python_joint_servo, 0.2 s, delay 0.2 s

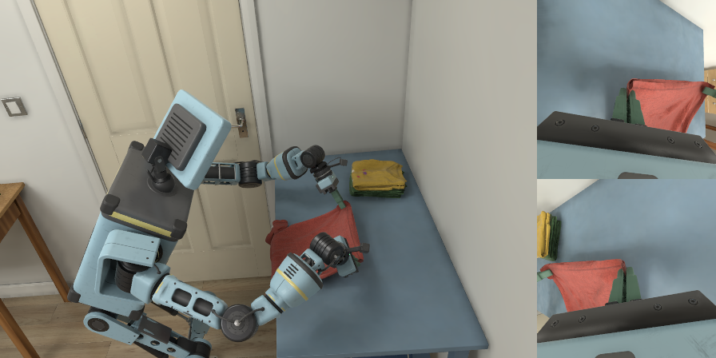R joints 100 26 -47 75 65 -74 29, 716 -138 98, 46 44 -77, 21 -90 -39, 2. L joints 94 22 -35 76 59 -82 23, 713 156 96, 45 -44 -78, -23 -90 38, 3. Torso joints 319. Base. Camera 560 -1155 1157, -6 82 -57, 99 0 -11
right.servo_j([1.746, 0.448, -0.825, 1.316, 1.141, -1.296, 0.511])
right.gripper.move(0.002)
left.servo_j([1.649, 0.389, -0.608, 1.323, 1.022, -1.427, 0.408])
left.gripper.move(0.003)
torso.move(0.319)
base.move(0.000, 0.000, 0.000)

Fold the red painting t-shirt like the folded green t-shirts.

right.servo_j([1.750, 0.438, -0.828, 1.292, 1.141, -1.292, 0.500])
right.gripper.move(0.000)
left.servo_j([1.654, 0.383, -0.610, 1.300, 1.022, -1.421, 0.397])
left.gripper.move(0.000)
base.move(0.016, 0.001, 0.000)
